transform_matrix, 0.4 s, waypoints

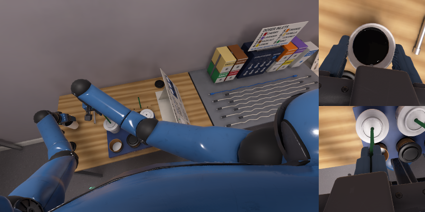R 504 200 284, 4 0 -100, 0 -100 0, 6. L 597 475 116, 35 2 -94, 7 -100 0, 70. Base. Head -14 60. Camera 96 -15 950, 48 -12 -87, -25 -97 0
right matrix: 0.999 0.000 0.039 0.504 0.000 -1.000 -0.002 0.200 0.039 0.002 -0.999 0.284; gripper: 0.006
left matrix: 0.935 0.068 0.349 0.597 0.064 -0.998 0.025 0.475 0.350 -0.001 -0.937 0.116; gripper: 0.070
base: 0.000 0.000 0.000
head: -0.248 1.050

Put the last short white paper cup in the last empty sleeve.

right matrix: 0.999 0.000 0.041 0.503 0.000 -1.000 -0.001 0.200 0.041 0.001 -0.999 0.285; gripper: 0.000
left matrix: 0.937 0.020 0.348 0.489 0.017 -1.000 0.011 0.369 0.349 -0.004 -0.937 0.147; gripper: 0.069
